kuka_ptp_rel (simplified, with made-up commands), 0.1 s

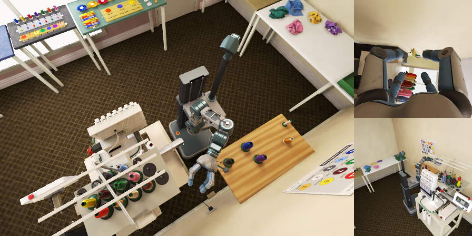R joints 59 -72 -8 84 73 16 30, 515 -375 427, 54 -82 -19, -49 -50 71, 71, tips 0 -45 157, 45 0 157, 0 45 157, -45 0 157. Torso joints 591. Base. Camera 480 -475 1338, -33 18 -93, 45 89 1

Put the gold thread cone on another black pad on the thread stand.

PTP_REL {A1 -1.56, A2 -2.05, A3 -1.30, A4 2.01, A5 -0.15, A6 0.48, A7 0.83}
GRIP(73.6)
